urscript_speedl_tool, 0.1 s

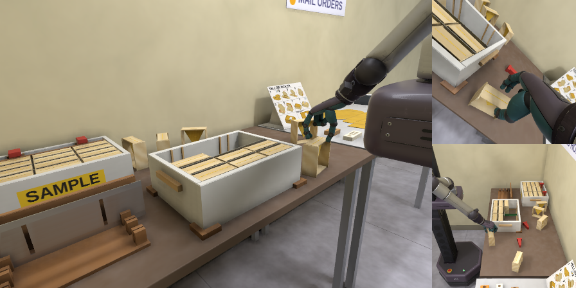R 325 241 776, -2 100 2, -73 -3 68, 47, tips 15 16 124, 24 78 126, 6 78 125, -10 40 66, -21 39 59. Base. Camera 1145, -1 31 95, 100 5 0

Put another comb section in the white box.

speedl(in_tool([-0.006, -0.002, 0.013, 0.00, 0.00, 0.00]), a=5)
rq_move(130)
set_thumb([0.000, 0.000, 0.000])
set_index([0.000, 0.000, 0.000])
set_middle([0.000, 0.000, 0.000])
set_ring([0.000, 0.000, 0.000])
set_little([0.000, 0.000, 0.000])
set_base([0.000, 0.000, 0.00])
